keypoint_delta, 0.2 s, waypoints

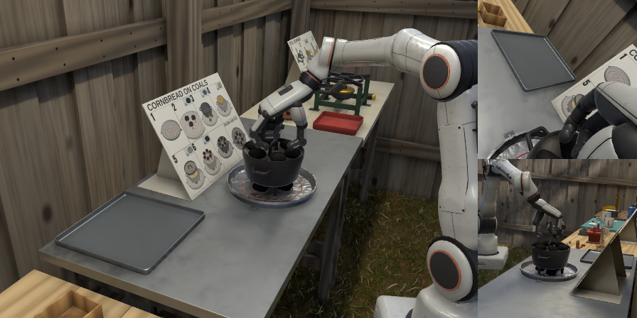R 116 489 1130, -1 100 0, -99 -1 -13, 30, tips 23 31 156, 23 102 158, 9 62 106, -14 57 93, -30 56 84. Base. Camera 638, 1 42 91, 100 -2 0

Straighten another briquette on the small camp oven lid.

R501514499506499501497500500t500500500i500501501m500500500r500499499l500500500 B500500500
